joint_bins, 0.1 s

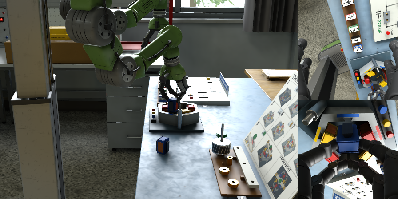R joints -45 -7 30 85 145 113 49, 389 122 115, 16 20 -97, -76 65 1, 27, tips 18 -21 146, 18 22 146, -18 4 141, -18 -6 141. L joints 38 -21 79 57 115 154 -132, 390 442 241, 0 0 -100, 88 -48 0, 126, tips 18 74 147, 18 -74 147, -18 -74 147, -18 74 147. Torso joints 807. Base. Camera 41 -1186 574, 17 93 -33, 98 -18 0

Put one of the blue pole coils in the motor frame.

128 128 127 128 128 127 130 25 128 128 128 128 128 128 128 128 128 128 128 128 128 128 128 128 128 128 128 255 128 128 128 128 128 128 128 128 128 128 128 128 128 128 128 128
